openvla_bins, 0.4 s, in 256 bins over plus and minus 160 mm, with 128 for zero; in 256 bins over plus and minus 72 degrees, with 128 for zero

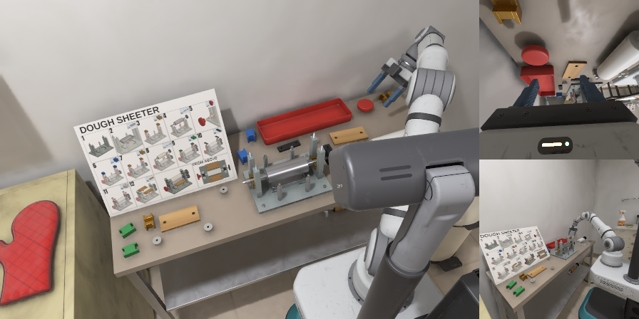R 476 -216 1243, -55 72 44, 37 67 -64, 76. Base. Camera 1697, -10 -65 -75

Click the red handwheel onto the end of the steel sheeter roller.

134 125 168 129 135 142 177 128 128 128
